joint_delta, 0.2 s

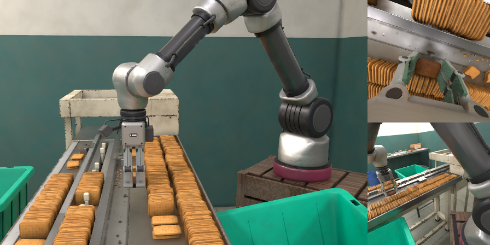R joints 19 30 101 0 49 26, 767 -332 51, 0 -1 -100, -70 -71 0, 57. Camera 1402 318 366, -78 -60 -19, -61 79 0

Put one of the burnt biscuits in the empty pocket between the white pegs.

R521475469501557478496
